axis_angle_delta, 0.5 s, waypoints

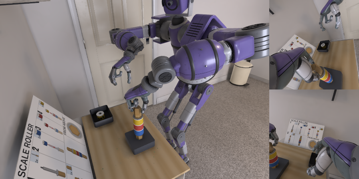R 483 73 236, 14 40 -90, 99 -11 11, 58, tips 15 10 124, 24 83 125, 6 83 125, -10 40 66. L 508 293 211, 0 1 -100, -69 72 0, 18, tips 16 -24 124, 15 -70 125, 7 -45 63, -11 -43 56. Base. Camera 712 745 607, -35 -78 -51, -90 44 -7

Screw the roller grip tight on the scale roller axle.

right position: 0.0 0.0 0.0; gripper: 5.8; thumb: 0.0 -0.1 0.0; index: 0.0 0.0 0.0; middle: 0.0 0.1 0.0; ring: 0.0 0.0 -0.1
left position: -0.1 -0.1 0.0; rotation: -0.01 0.01 1.00 42.4; gripper: 2.5; thumb: -0.1 0.5 0.0; index: 0.0 -0.4 0.0; middle: 0.0 0.1 1.1; ring: 0.1 0.3 1.0
base: 0.0 0.0 0.0
